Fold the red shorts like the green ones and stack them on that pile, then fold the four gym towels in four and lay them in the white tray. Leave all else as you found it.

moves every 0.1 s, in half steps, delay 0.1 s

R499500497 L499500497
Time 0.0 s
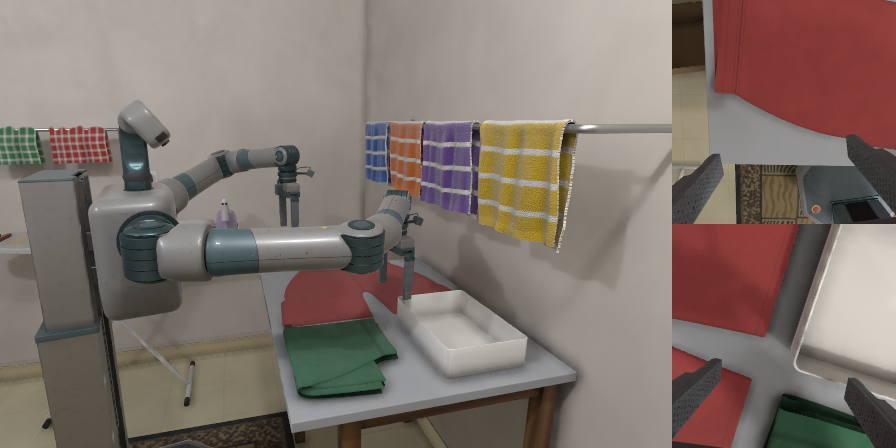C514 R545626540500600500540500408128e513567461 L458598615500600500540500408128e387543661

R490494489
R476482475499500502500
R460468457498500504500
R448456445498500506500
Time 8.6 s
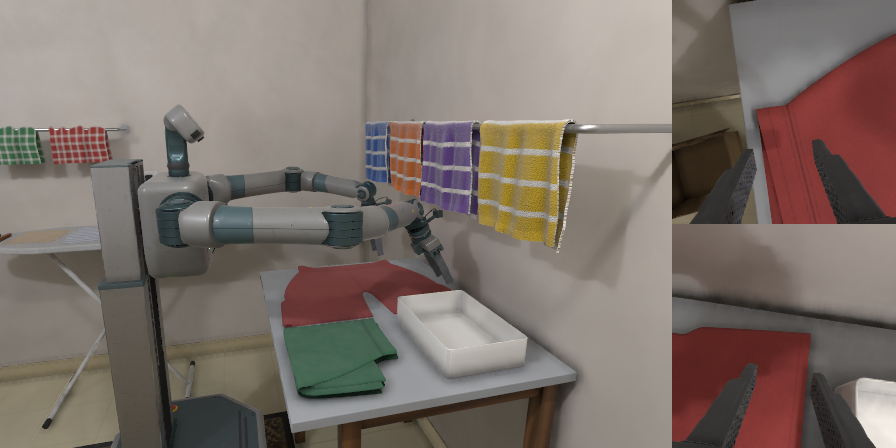C514 R593630571550586513525500403056e504565496 L547637665522597506524500403059e453563695

R560556513503500488500e503540554 L544524499502498494500
R551550509504500491500e504534552 L536522498
R531534504503502493500 L524514499502500496500
hold
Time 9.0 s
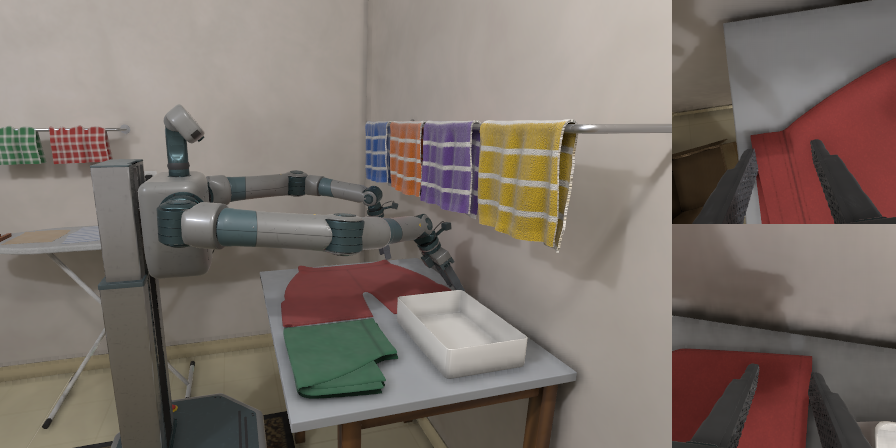C514 R603639573554583514525500403052e504572504 L554641665524597506525500403056e457566689

hold
hold
R498500499
hold
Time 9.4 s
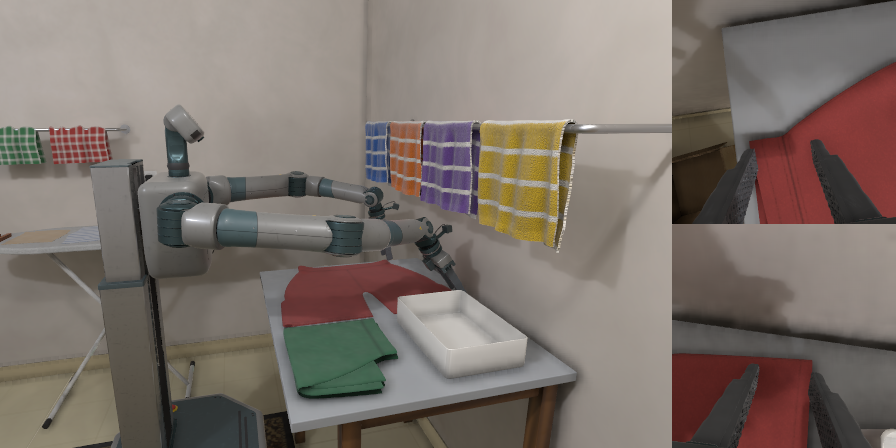C514 R604640573556582514524500403052e505574505 L555641665525597506524500403056e458567688

hold
hold
R497498501 L494500499
hold
hold
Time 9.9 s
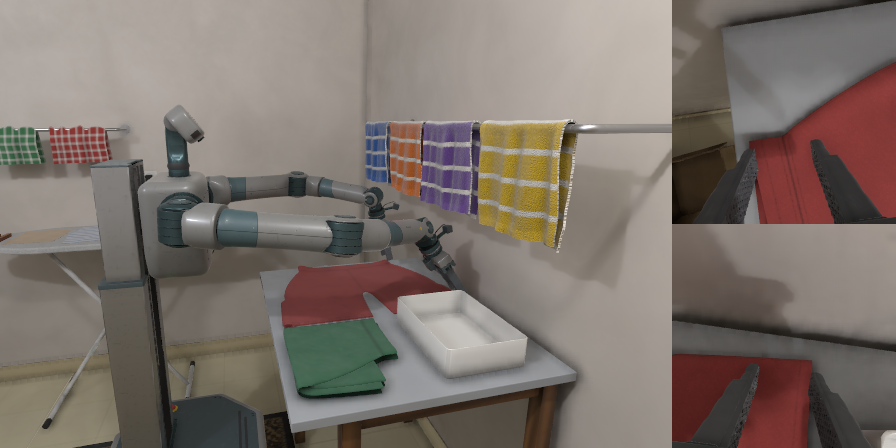C514 R604640573556582514524500403052e505574506 L555641665525597506524500403056e458567688

hold
hold
R504508502 L500508500
R509516504499498502500 L502516501
R517526507498498504500 L502526501
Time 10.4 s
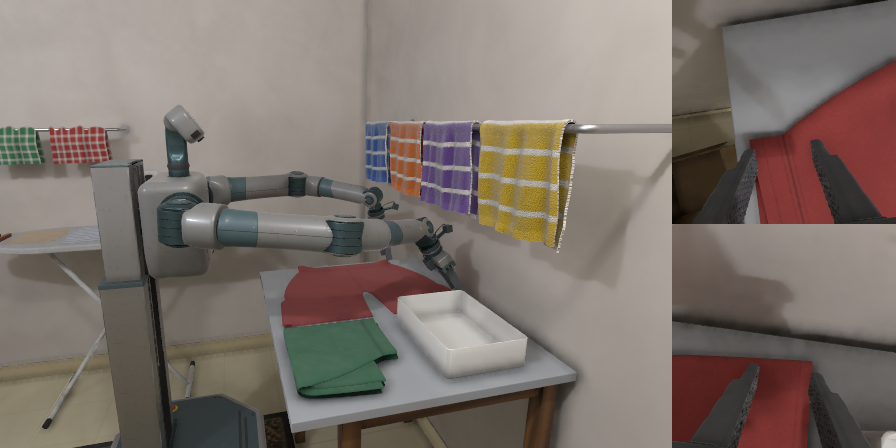C514 R605640573556582514524500403052e505574506 L555641665525597506524500403056e458567689

R519530506 L504530502
R519530506498500504500 L504528502501498498500
R515524504498500504500 L502524501
R510516502 L500516500
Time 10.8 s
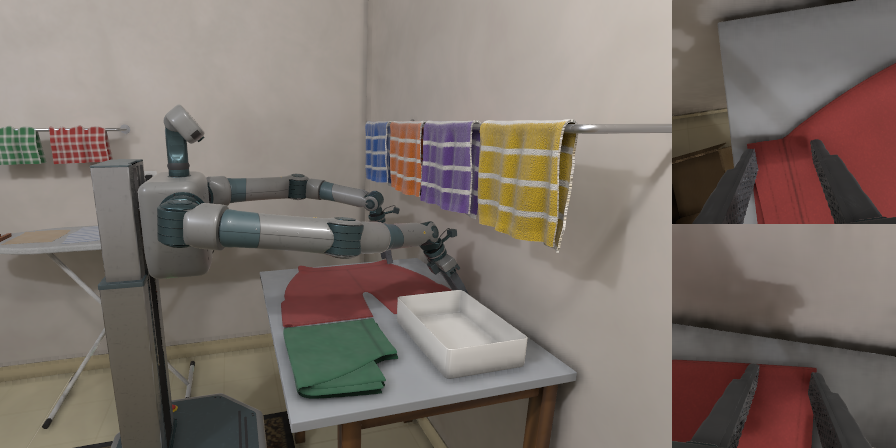C514 R608644574554583514525500403052e504577513 L556645665525597506524500403056e458570688

L498510499500500500500
hold
hold
R496500498
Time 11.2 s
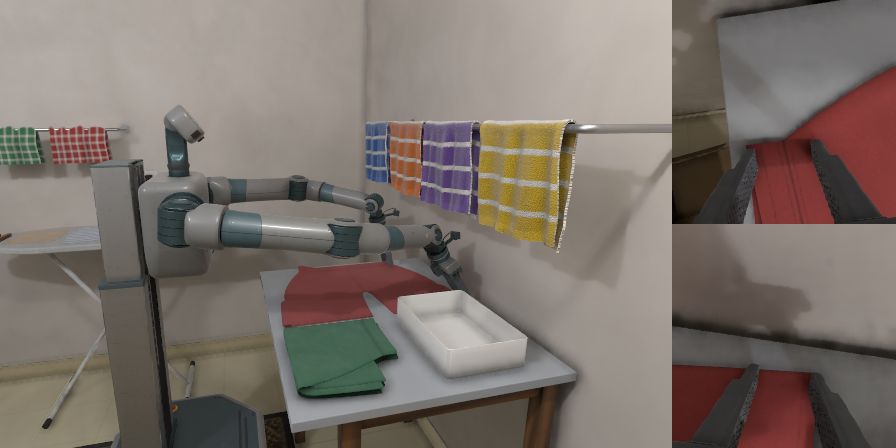C514 R610647575552584514525500403052e504579518 L556648665525597507525500403056e459571687

hold
hold
hold
R494500498
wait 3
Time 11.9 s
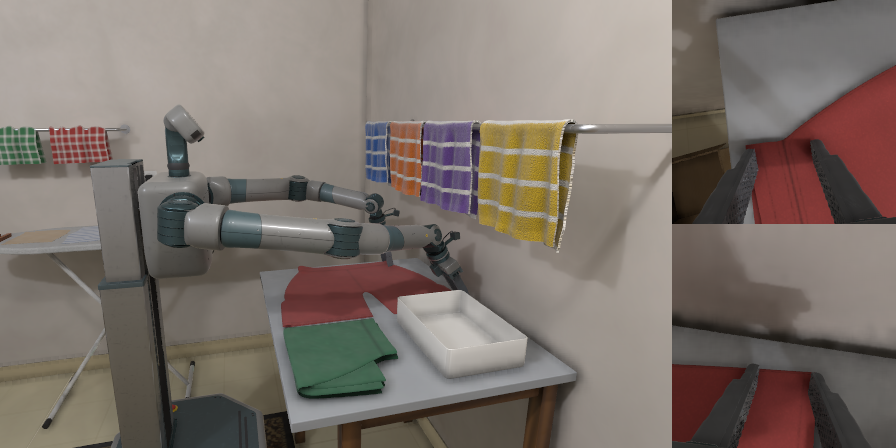C514 R610647575553584513525500403052e504579517 L556648665525597507525500403056e459571687

hold
R498502499 L498502499
R500504500 L500506500
R500506500 L500508500
R500506500 L500508500
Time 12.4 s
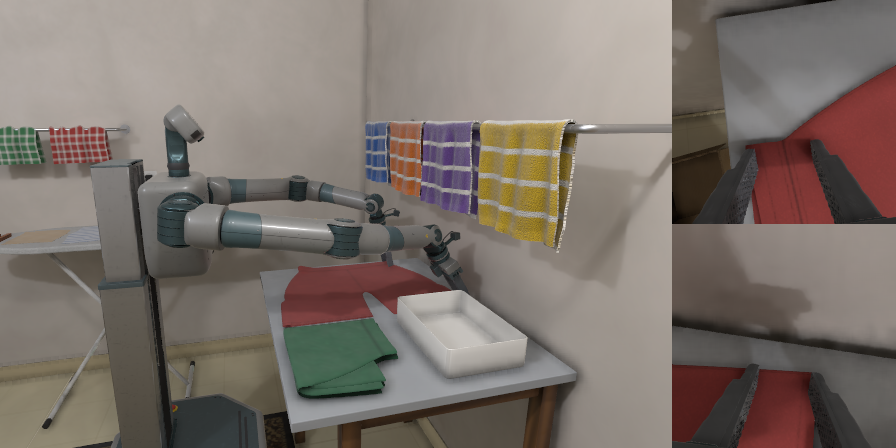C514 R610647575553584514525500403052e504579518 L556648665525597507525500403056e459571687

R500506500 L500508500
R500506500 L500508500
R502508501 L500508500
R502510501
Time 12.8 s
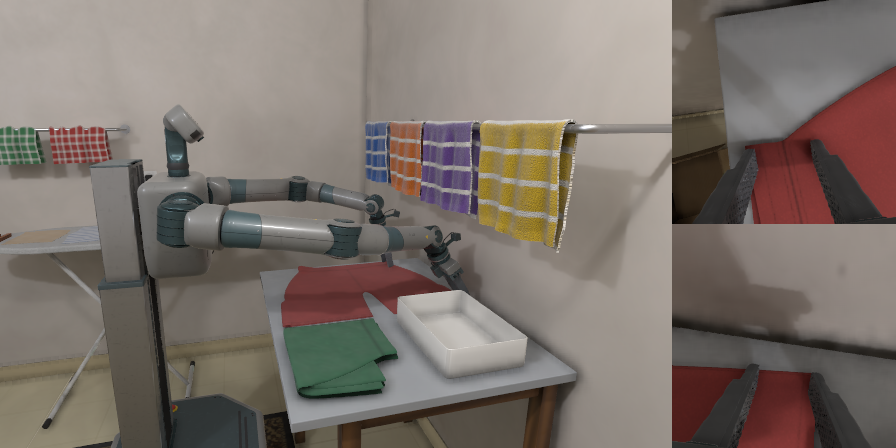C514 R611648575553584513525500403052e504580519 L557649665525597507525500403056e459572687

hold
R498508499
hold
L500508500
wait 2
R498508499500500500491 L500508500500500500490
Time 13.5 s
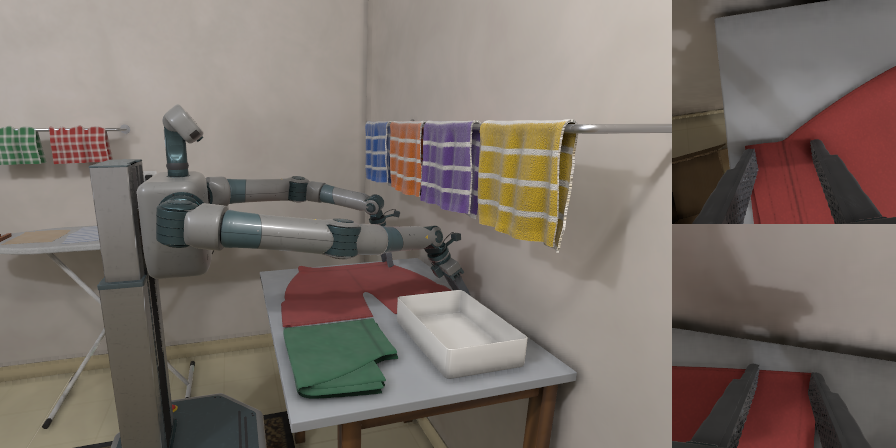C514 R611648575553584513525500403052e504580521 L557649665525597507525500403056e459572686

R497508501 L499508497500500500490
R496510505500500500490 L500508496500500500493
R496508505500500500494 L501508494
R495510507500500500490 L501508492498500499492
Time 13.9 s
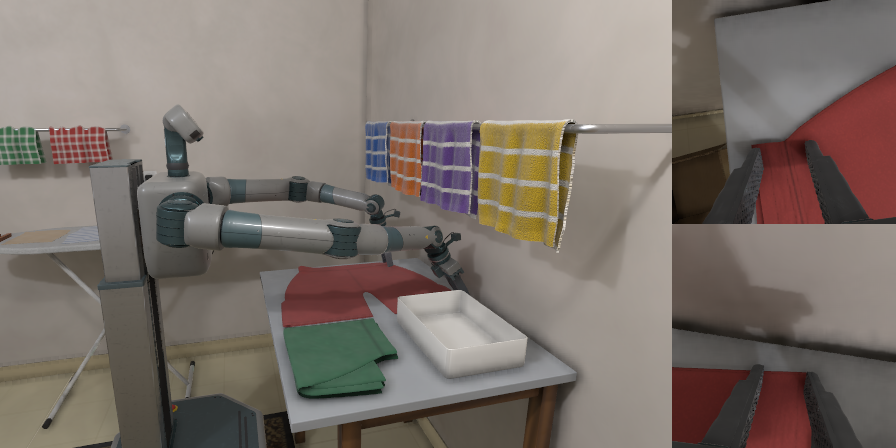C514 R611648575553584513525499403042e504580521 L557649665525597507525501403041e459572686

L499508491
R494510504501500503490 L499508491500500500493
R495510507 L499510491500500500500
R495510507499500502495 L501510492500500500492
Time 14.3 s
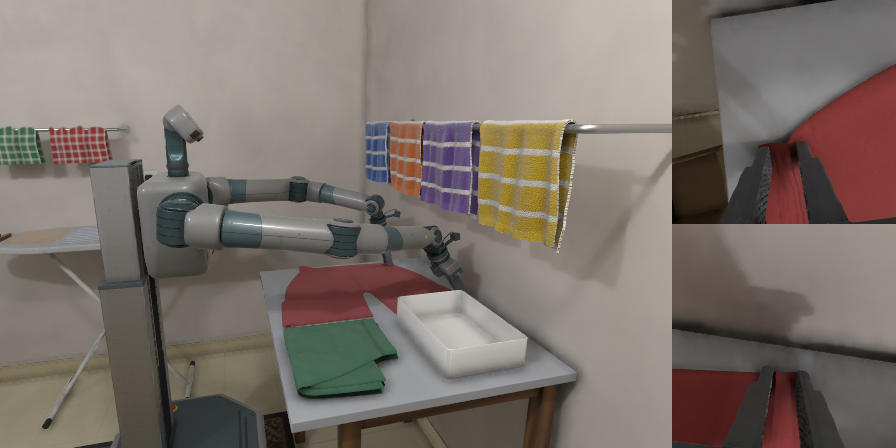C514 R611648576553583513525499403024e504580522 L557649664525597507525500403027e460572685

L501508492
R493510506500500500493 L499508493498500499493
R492510508 L499510491
R495510507502500501495 L499510493500500500493
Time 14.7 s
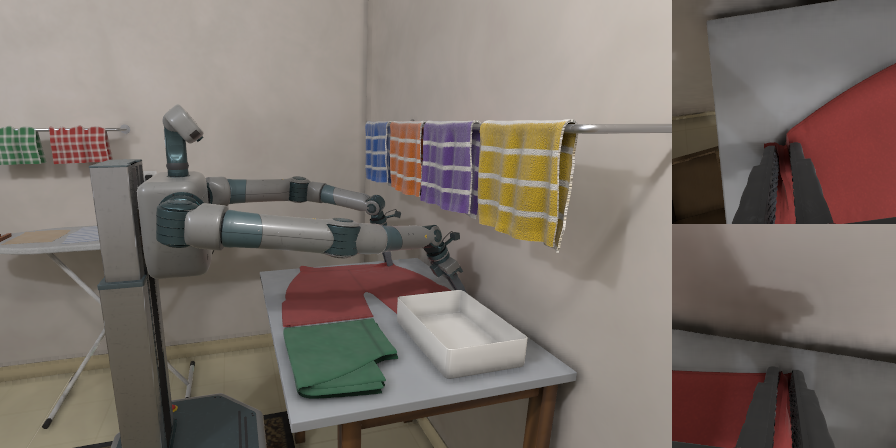C514 R611648577553584513525499403013e504580523 L558649663525596507525500403014e460572685

R494510508 L499510491500500500493
R495510507499500502495 L499508491499500502494
R494510508499500502495 L499510491499500502494
R495510507500500500495 L501510492500500500495
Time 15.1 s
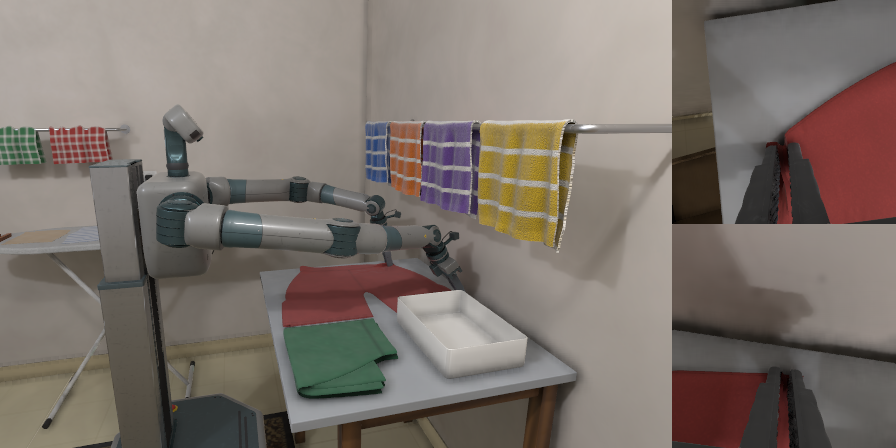C514 R611648578553584513525500403009e504580524 L558649662526596507525500403011e460572684

R494510504502500501495
L500508496
R496512500
hold
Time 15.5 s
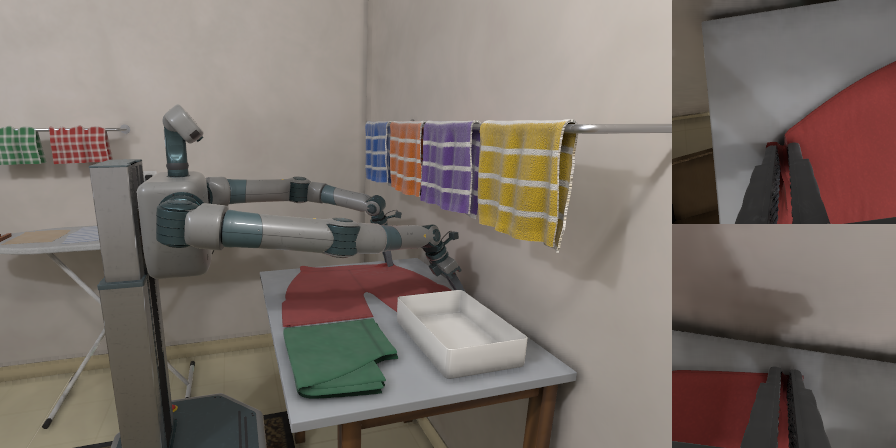C514 R610648579553584514525500403009e503580524 L558649661526596508525501403011e461573684

hold
hold
R490498498 L494502498
R484484497500500500500 L493494497498500499500
R477470492 L491484496499502497500
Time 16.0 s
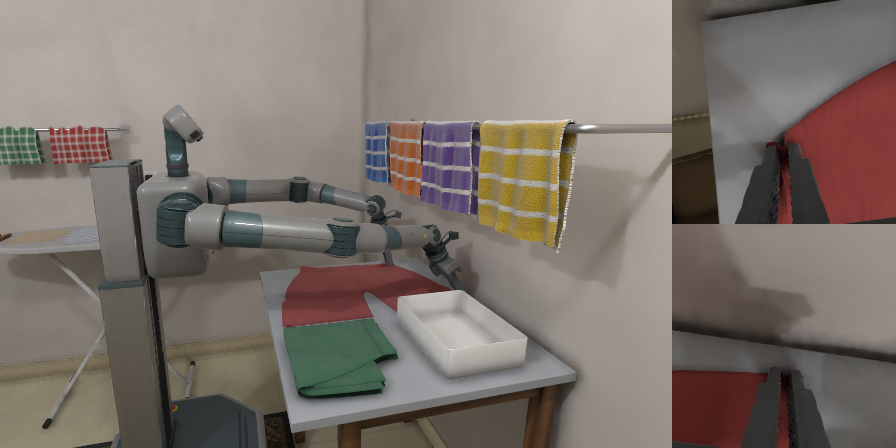C514 R610648579553584514525500403009e503580524 L558649661526596507525501403011e461572684

R473454493 L486476496
R470444489501500498500 L484468497500500496500
R467442490501500498500 L484468497500500496500
R464442489501500498500 L484468497501500494500
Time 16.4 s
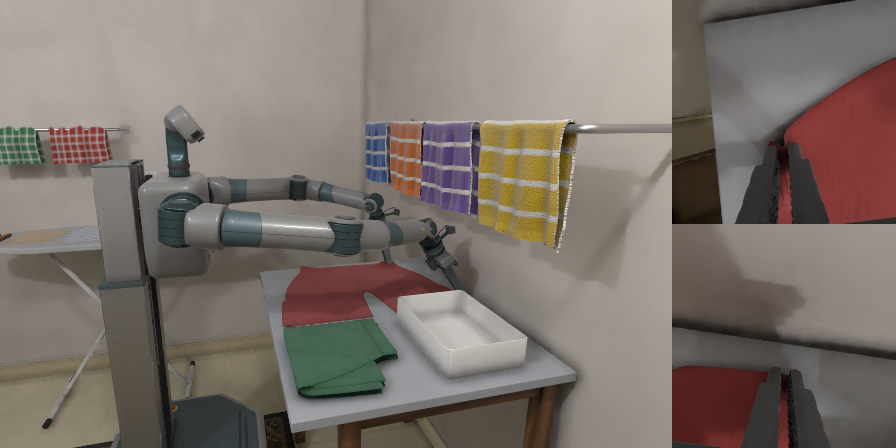C514 R607642578554583514525500403008e505576515 L556645661527596507524500403010e459570687

R462440488501500498500e502456455 L484466497
R458436486502500496500 L480464496501500494500
R455432487 L478462495501500492500
R452432486502500496500 L476462494501500492500
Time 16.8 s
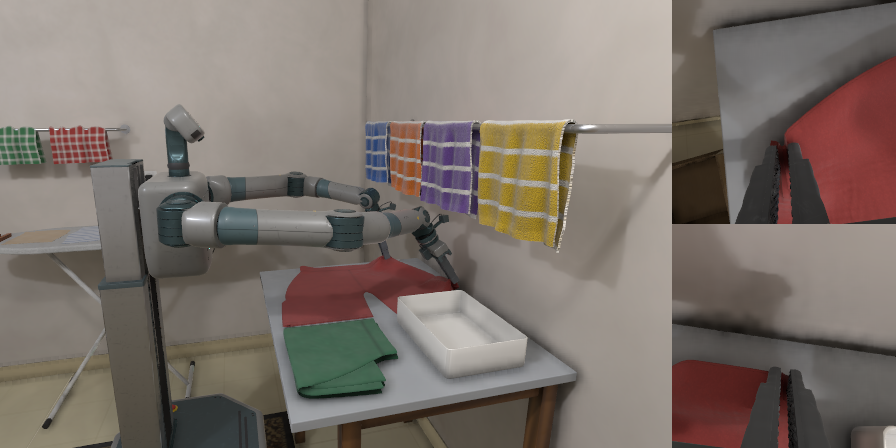C514 R601631577555582514525500403008e505569505 L554639660530595507524499403010e456567691

R452430486 L476460494503500493500
R448430484502500496500 L475460493503500493500
R445430485500500496500 L473462493504500491500e480474522
R444432484500500496500 L470462494502500490500e476474525
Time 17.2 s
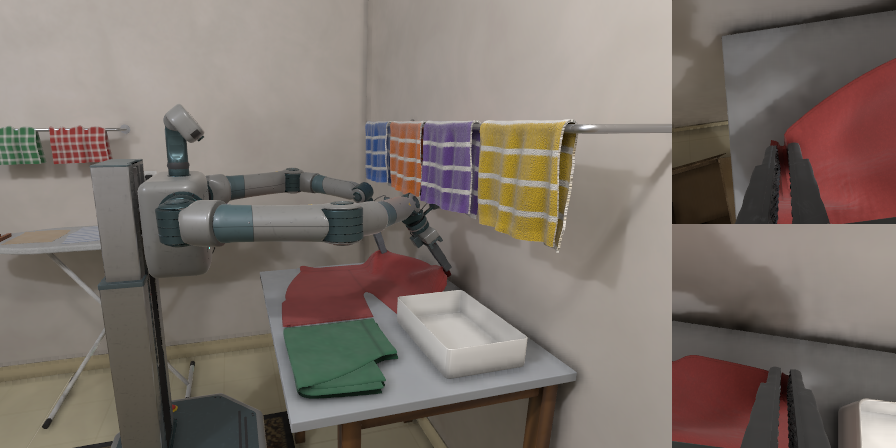C514 R594621575557581515525500403008e504562496 L551634659534594508525499403010e452564696

R442432484e490456463 L470462494502500490500e475474522
R442436484502500496500e488458462 L468464493501500492500
R440438483502500496500 L468466493503500493500
R440440483502500496500 L469466491504500491500
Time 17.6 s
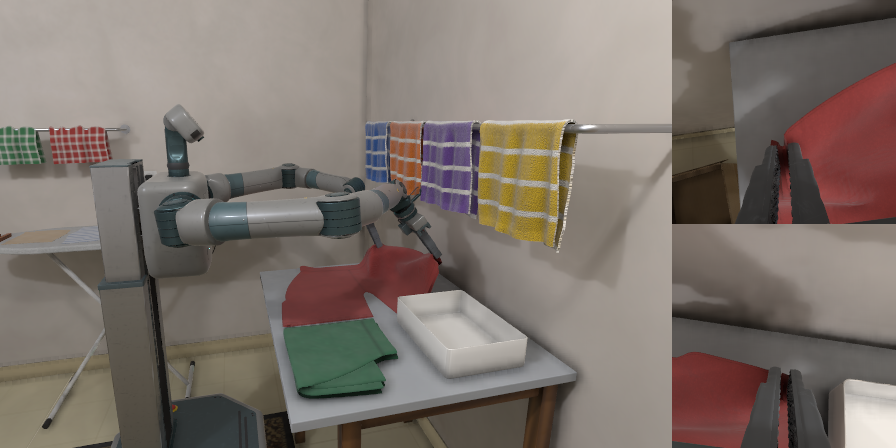C514 R584608572559579515525500403008e501555488 L545626658541591509524499403010e448559701

R438440482502500496500 L469468491502500490500
R438444482 L466470492502500490500
R438448482499500497500 L468472493502500490500
R440450483499500497500 L468474493504500491500
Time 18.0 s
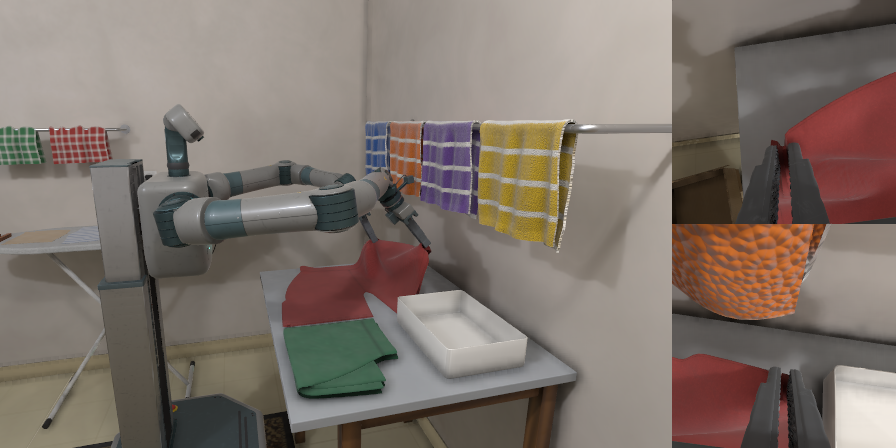C514 R573597569561577516525500403008e499550480 L540620657546588511524499403010e444557704

R440454483500500496500e485470474 L468476493503500493500
R442458484e485472474 L469476491503500493500
R444462484502500496500e485472478 L470478494501500492500
R447464486 L471480492501500492500
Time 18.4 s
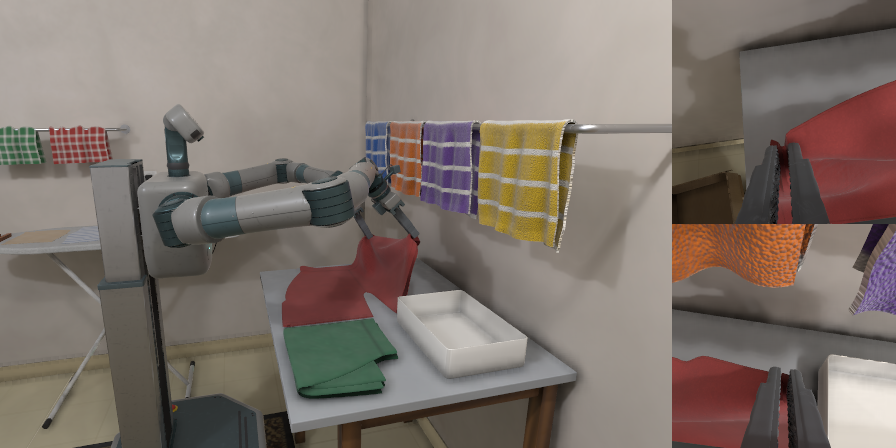C514 R565590567563576516525500403008e496545475 L536617656550586512524500403010e441555707

R452468486501500498500 L472482494501500494500
R455470487 L476484494502500494500
R461476490501500498500 L478488495502500494500
R473484493 L485492494
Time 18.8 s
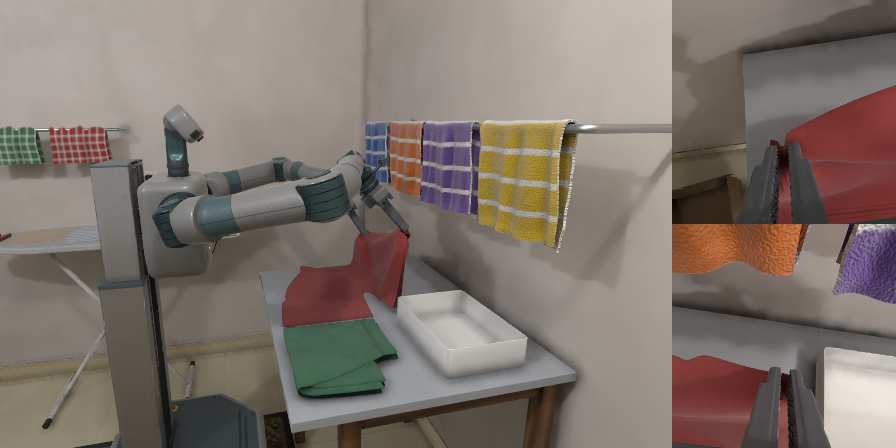C514 R555583565564575516525500403008e493542471 L531613655554583513524499403010e438554710

hold
R494498498 L496500498
hold
hold
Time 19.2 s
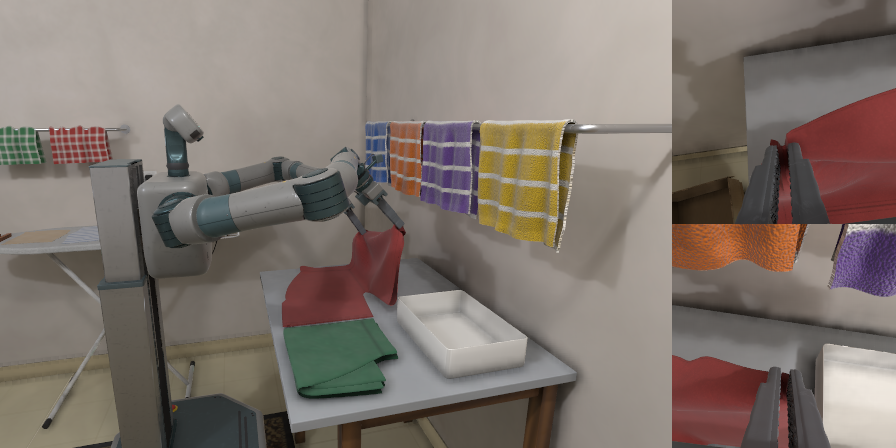C514 R552581564565575517525500403008e492541470 L529611654555582513524499403010e437553710

hold
hold
B495500500
B483500501
